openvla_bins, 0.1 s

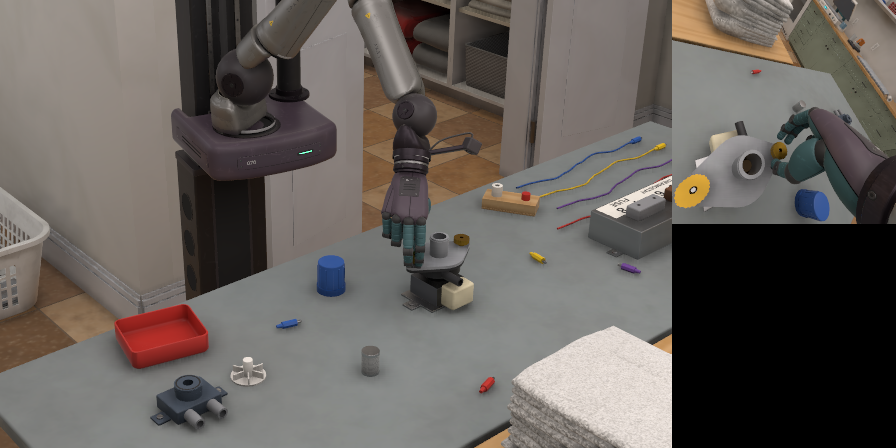R 134 51 1911, 0 89 45, -14 45 -88, 32, tips 15 24 124, 24 70 125, 7 71 125, -10 40 65, -21 39 59. Base. Camera 1014, 0 -89 -45

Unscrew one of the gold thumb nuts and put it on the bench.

128 128 129 128 162 145 46 128 137 126 127 123 127 127 123 126 129 128 126 128 129 127 128 128 128
